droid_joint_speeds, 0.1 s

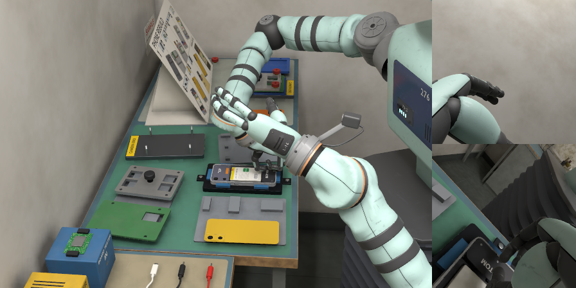R joints 62 68 -77 109 141 -99 -84, 326 -245 30, 0 0 -100, -95 32 0, 3, tips 15 26 91, 15 48 92, 5 37 62. L joints 36 43 -4 126 59 -28 97, 483 127 452, 16 -97 17, -89 -22 -39, 81, tips 13 10 103, 18 -89 104, 3 -89 105. Torso joints 256. Base. Camera 684 901 872, -16 -83 -53, -98 22 -4

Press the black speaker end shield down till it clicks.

[-0.02, -0.01, 0.00, -0.01, -0.03, 0.02, -0.01, 1.00, 0.001, 0.012, 0.001, 0.005, -0.014, -0.004, 0.000, 0.000, 0.000, 0.00, 0.00, 0.00, 0.00, 0.00, 0.00, 0.00, 0.00, 0.000, 0.000, 0.000, 0.000, 0.000, 0.000, 0.000, 0.000, 0.000, 0.000, 0.000, 0.000, 0.00]
